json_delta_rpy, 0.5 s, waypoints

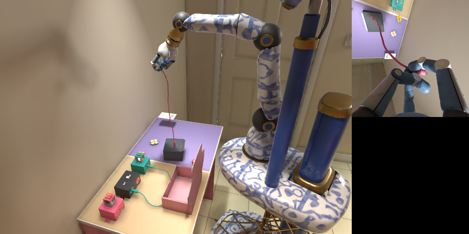R 527 164 536, 50 11 -86, 84 20 51, 14, tips 0 28 101, 8 0 129, -8 0 129. Base. Camera -244 846 892, 61 -61 -51, -73 -69 -4

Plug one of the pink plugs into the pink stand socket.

{"arm": {"position": {"x": -16.9, "y": 99.4, "z": -1.9}, "rotation": {"roll": -0.2, "pitch": 0.1, "yaw": 7.4}, "grip": 0.07, "thumb": {"thumb_x": 0.0, "thumb_y": -0.1, "thumb_z": 1.0}, "index": {"index_x": -14.4, "index_y": -1.9, "index_z": -10.3}, "middle": {"middle_x": 15.1, "middle_y": -0.3, "middle_z": -10.5}}, "base": {"forward": 0.3, "left": 0.4, "turn_left": 0.0}}
